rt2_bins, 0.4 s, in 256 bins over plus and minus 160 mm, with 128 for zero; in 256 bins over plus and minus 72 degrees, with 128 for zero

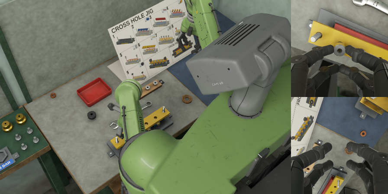R 529 -377 225, 0 0 -100, -88 -47 0, 24, tips 18 -20 146, 18 20 147, -18 20 146, -18 -20 147. L 408 25 95, 0 1 -100, 35 -94 -1, 16, tips 19 16 146, 18 -17 146, -18 -6 142, -18 6 142. Base. Camera -155 405 1210, 47 -38 -79, -62 -79 1

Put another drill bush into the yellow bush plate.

0 128 128 128 128 128 128 207 128 128 128 128 128 128 128 128 128 128 128 128 128 128 117 128 128 128 251 128 128 128 128 128 128 128 128 128 128 128 128 128 128 128
